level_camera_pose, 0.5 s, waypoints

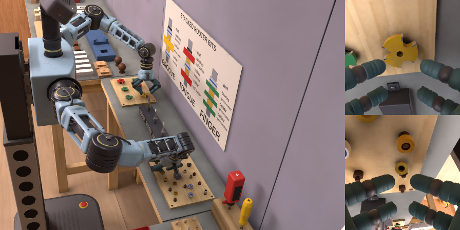R 47 1004 1109, -27 86 43, -92 -10 -38, 15, tips 19 -15 110, 19 16 110, -19 15 109, -19 -15 109. L -45 1002 1627, 3 98 -17, 98 0 19, 34, tips 19 26 110, 19 -25 109, -19 -25 109, -19 25 109. Base. Camera 1044, 5 57 82, 100 -9 0
R512751527473586543408490462015t500500500i500500500m500500500r500500500 L489751657503598483598500519034t500500500i500500500m500500500r500500500 B500500500

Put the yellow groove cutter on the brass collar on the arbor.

Rm500499500 L489755657503598483598500519034
